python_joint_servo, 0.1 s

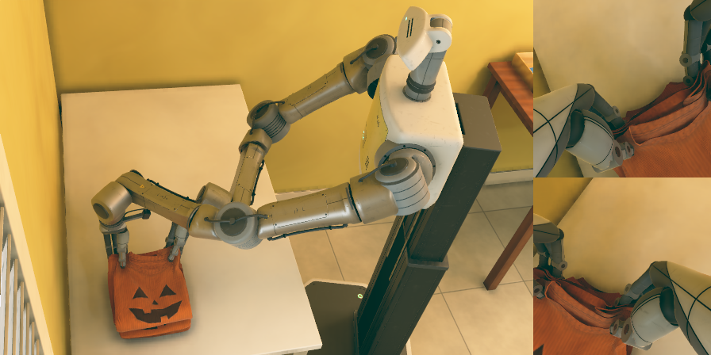R joints 50 7 -74 82 25 -82 168, 612 148 865, 25 62 -74, 32 -78 -54, 5, tips 17 40 134, 26 59 136, 8 63 136, -12 65 134. L joints 60 16 -48 42 57 -79 -43, 740 187 865, -16 52 -84, -25 80 54, 4, tips 17 -41 133, 25 -60 136, 6 -63 136, -12 -64 133. Torso joints 842. Base. Camera 473 1230 2365, -6 -69 -72, -99 -5 12
right.servo_j([0.866, 0.114, -1.286, 1.436, 0.441, -1.437, 2.927])
right.gripper.move(0.005)
right.move_thumb(0.017, 0.040, 0.134)
right.move_index(0.026, 0.059, 0.136)
right.move_middle(0.008, 0.063, 0.136)
right.move_ring(-0.012, 0.065, 0.134)
left.servo_j([1.045, 0.274, -0.835, 0.727, 0.990, -1.380, -0.750])
left.gripper.move(0.004)
left.move_thumb(0.017, -0.041, 0.133)
left.move_index(0.025, -0.060, 0.136)
left.move_middle(0.006, -0.063, 0.136)
left.move_ring(-0.012, -0.064, 0.133)
torso.move(0.842)
base.move(0.000, 0.000, 0.000)

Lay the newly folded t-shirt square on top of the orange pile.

right.servo_j([0.873, 0.112, -1.293, 1.426, 0.441, -1.443, 2.916])
right.gripper.move(0.068)
right.move_thumb(0.012, 0.006, 0.134)
right.move_index(0.027, 0.094, 0.135)
right.move_middle(0.006, 0.093, 0.135)
right.move_ring(-0.011, 0.087, 0.133)
left.servo_j([1.043, 0.276, -0.826, 0.727, 0.999, -1.370, -0.759])
left.gripper.move(0.068)
left.move_thumb(0.011, -0.006, 0.133)
left.move_index(0.025, -0.094, 0.135)
left.move_middle(0.006, -0.093, 0.135)
left.move_ring(-0.011, -0.089, 0.132)
